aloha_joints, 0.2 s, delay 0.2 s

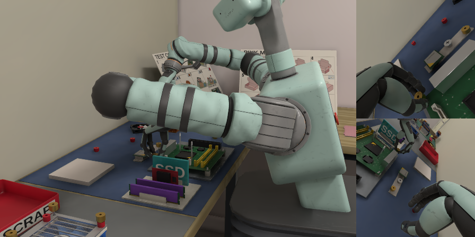R joints 66 90 -31 106 144 -85 -11, 508 -281 130, 0 0 -100, 34 94 0, 25, tips 12 20 104, 20 58 106, 5 58 106. L joints 113 43 -85 131 91 -107 145, 447 4 48, 2 -1 -100, -100 9 -2, 11, tips 13 -26 104, 20 -48 105, 5 -52 105. Torso joints 117. Base. Camera 82 979 449, 28 -92 -27, -96 -29 0
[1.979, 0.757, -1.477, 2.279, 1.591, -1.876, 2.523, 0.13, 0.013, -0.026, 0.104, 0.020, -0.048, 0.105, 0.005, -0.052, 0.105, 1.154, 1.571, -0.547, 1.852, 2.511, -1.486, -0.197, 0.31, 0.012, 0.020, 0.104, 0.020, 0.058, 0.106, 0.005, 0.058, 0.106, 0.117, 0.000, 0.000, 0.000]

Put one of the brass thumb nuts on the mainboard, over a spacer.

[1.967, 0.749, -1.496, 2.293, 1.550, -1.888, 2.553, 0.00, 0.013, -0.031, 0.103, 0.019, -0.046, 0.105, 0.005, -0.050, 0.104, 1.154, 1.570, -0.547, 1.852, 2.511, -1.486, -0.197, 0.32, 0.012, 0.020, 0.104, 0.020, 0.058, 0.106, 0.005, 0.057, 0.106, 0.117, 0.000, 0.000, 0.000]
